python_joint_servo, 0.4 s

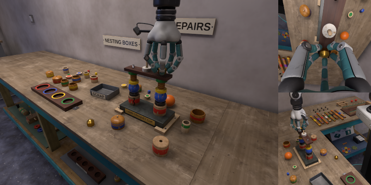R joints 6 31 97 0 52 25, 617 -57 222, 0 0 -100, 86 -51 0, 35, tips 0 -25 147, 24 -8 147, 15 21 147, -15 21 146, -25 -8 147. Torso joints 786. Base. Camera 232 -396 387, 57 69 -45, 77 -64 -1
arm.servo_j([0.101, 0.547, 1.691, -0.006, 0.904, 0.440])
arm.gripper.move(0.035)
arm.move_thumb(0.000, -0.025, 0.147)
arm.move_index(0.024, -0.008, 0.147)
arm.move_middle(0.015, 0.021, 0.147)
arm.move_ring(-0.015, 0.021, 0.146)
arm.move_little(-0.025, -0.008, 0.147)
torso.move(0.786)
base.move(0.000, 0.000, 0.000)

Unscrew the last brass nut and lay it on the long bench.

arm.servo_j([0.105, 0.546, 1.692, 0.005, 0.903, 0.410])
arm.gripper.move(0.025)
arm.move_thumb(0.000, -0.020, 0.147)
arm.move_index(0.019, -0.006, 0.147)
arm.move_middle(0.012, 0.016, 0.147)
arm.move_ring(-0.013, 0.017, 0.146)
arm.move_little(-0.020, -0.006, 0.147)
